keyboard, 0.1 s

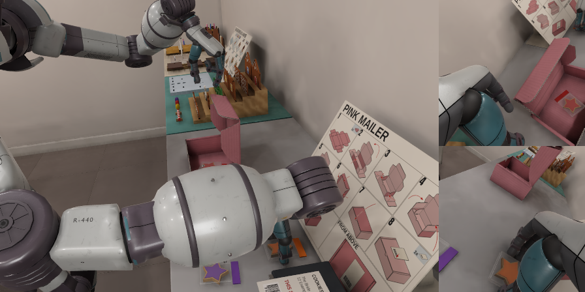R 84 550 595, -1 100 1, -13 -2 99, 53, tips 21 16 153, 30 89 155, 6 89 154. L -69 314 1116, -16 99 5, -93 -17 32, 26, tips 22 -26 153, 22 -90 155, 8 -54 93. Base. Camera 571, -4 45 89, 100 9 0

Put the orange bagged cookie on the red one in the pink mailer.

R> a3 r13 w3 x15 L> x1
